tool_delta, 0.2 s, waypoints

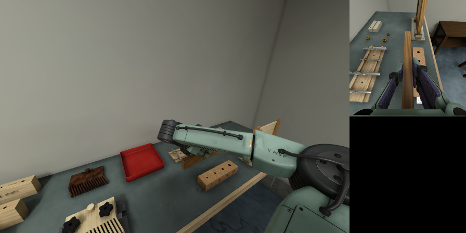R 142 363 471, 66 64 40, 53 -1 -85, 19. Base. Camera 1372, 0 37 93, 100 0 0

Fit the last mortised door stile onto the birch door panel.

R550501525499500501481 B500500500
